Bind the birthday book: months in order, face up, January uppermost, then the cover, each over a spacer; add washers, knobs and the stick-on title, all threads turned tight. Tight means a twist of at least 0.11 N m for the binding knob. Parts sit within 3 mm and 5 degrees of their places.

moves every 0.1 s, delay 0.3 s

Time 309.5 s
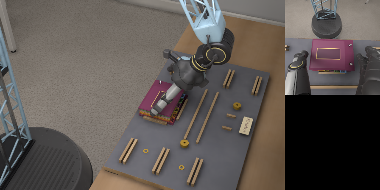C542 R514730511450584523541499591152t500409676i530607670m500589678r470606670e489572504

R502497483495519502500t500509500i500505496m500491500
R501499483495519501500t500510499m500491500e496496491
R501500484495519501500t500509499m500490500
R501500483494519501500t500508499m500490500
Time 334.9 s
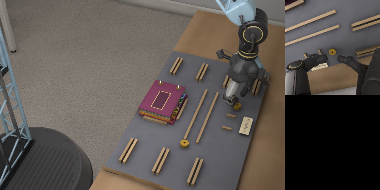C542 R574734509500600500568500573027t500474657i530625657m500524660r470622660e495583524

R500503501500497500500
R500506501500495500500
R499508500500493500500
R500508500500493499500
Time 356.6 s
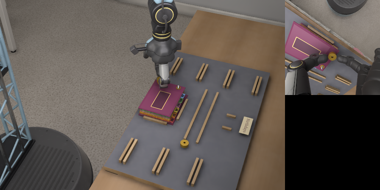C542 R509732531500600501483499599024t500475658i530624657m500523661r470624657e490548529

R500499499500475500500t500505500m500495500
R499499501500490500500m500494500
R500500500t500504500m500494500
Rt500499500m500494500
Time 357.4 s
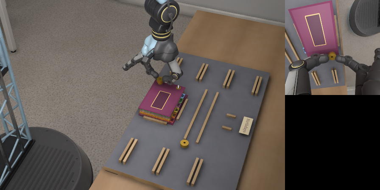C542 R509731531500600501418500557017t500478658i530624657m500518661r470624657e490548526

R500500500500522500500t500501499i500495504
R501500500500537500500t500502499i500494504m500496498r500496503
R501500500500548500500i500494505
R501500500500554500500
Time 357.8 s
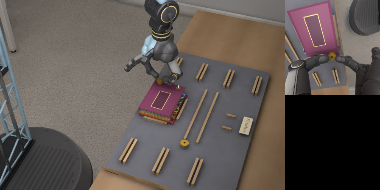C542 R509732531500600501422500562016t500478658i530618662m500518660r470618663e490548526

R501500500500556500500i500497502r500497502
R501500500500556500500
R501500500501556500500e501501509
R501500500501556500500r500497501
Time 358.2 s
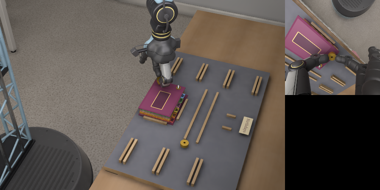C542 R509732531501600501479499598016t500478658i530612667m500518660r470614665e490548529

R501500500501562500500
R501500500501569501500
R501500500500566501500
R501500500500559500500
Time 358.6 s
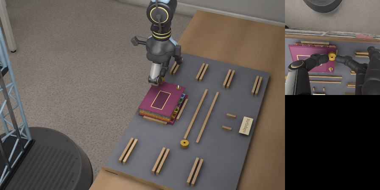C542 R510732531501600501545499589016t500478658i530611667m500517660r470610668e491548532

R500500500500556500500
R500500500501556500500
R500501500501556500500
R500500500500555500500
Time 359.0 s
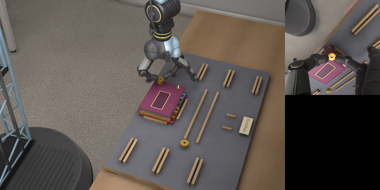C542 R510732531500600500596499529016t500477658i530611667m500517660r470610667e491548537

R499500500500555501500
R499501500500556501500
R499500500501556500500
R499500500500554500500
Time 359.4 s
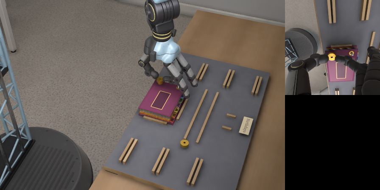C542 R510732530501600501582500443016t500477658i530611667m500517660r470610667e491548540

R499500500500552501500
R499500501500549501500
R499501501500548500500
R499501500500547500500m500496499
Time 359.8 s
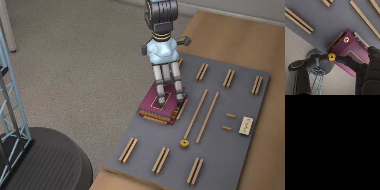C542 R509732530501600501519501402017t500478658i530611667m500517660r470610667e492549548

R499501500500546500500
R499501501500545501500e499504517
R499501501501544501500
R499501501501544501500
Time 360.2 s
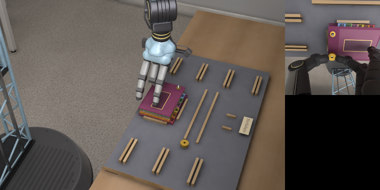C542 R509732530501600501460501408017t500478658i530611667m500518660r470610667e491551558

R500500501500543500500e499503510
R500500501500543500500
R500501501500543500500
R500501501501543501500e500504507
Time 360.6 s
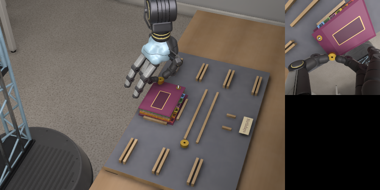C542 R509732530500600501410501457016t500478658i530611667m500518660r470610667e491553563

R500500501501543501500
R500501501500543501500
R500501501500542500500t500501500m500498499e499502507
R500501501500540500500t500501500m500499500
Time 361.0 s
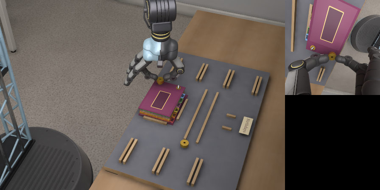C542 R509732531501600501401500516016t500478658i530611667m500518660r470610667e491554566

R500501501500533501500t500499500m500501500
R500500501500518501500
R499500500500499500500t500499500m500502500
R499500499500479500500t500498500m500502500e501501497
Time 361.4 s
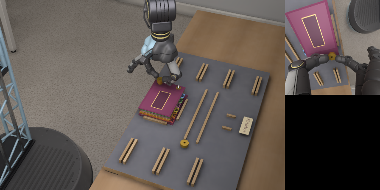C542 R509732531501600501427500568017t500478658i530611667m500518660r470610667e490555568

R500500499500465500500t500497500m500503500e501501496
R500500499500458499500t500498500i500504497m500503500r500504497e500498498
R500500499500457499500t500499500i500509494r500509494
R499500499500457499500t500501500i500510493
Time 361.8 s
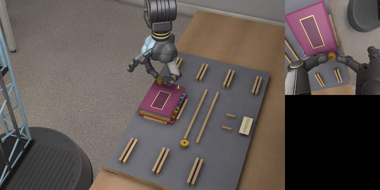C542 R509732531500600501421500561020t500476658i530611667m500520660r470610667e490555568

R500500500500457500500i500508494r500507495
R500500500499457500500i500505496r500506495e500497496
R501499499499457499500i500503497r500506496e500497496
R500499499500457499500
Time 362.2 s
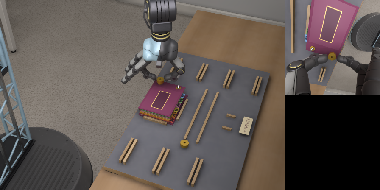C542 R509732531501600501400501505024t500475658i530620661m500522660r470618662e491554566

R500500499500456500500i500501499
R501500499500456500500i500504496e501497490
R501500500500455499500e501497489
R500499500500455499500
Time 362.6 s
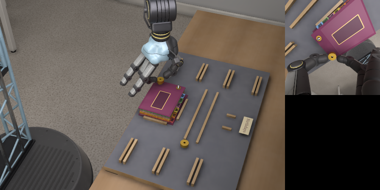C542 R509732530501600501415501447023t500476658i530621660m500522660r470625657e491553564

R499500500500455500500i500503497
R500500500500455500500
R501500499500454499500
R501500499500453499500
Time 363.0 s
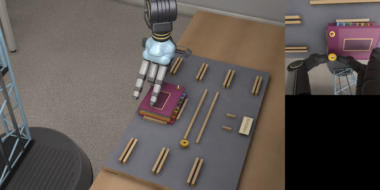C542 R509732530501600501463501407023t500476658i530622660m500522660r470625657e491552560

R500500499500451500500i500503497
R500500501500448500500e500497480
R500499501500446499500
R500499500500445499500i500503497
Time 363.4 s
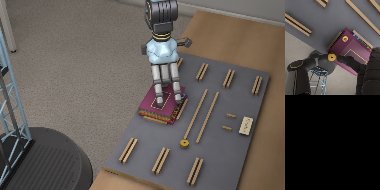C542 R509732530501600501519501402023t500476658i530621660m500522660r470624657e492550551

R500500499500444499500
R500500501499444500500i500503497
R500500502499444500500i500503497
R499500501500444500500i500503497
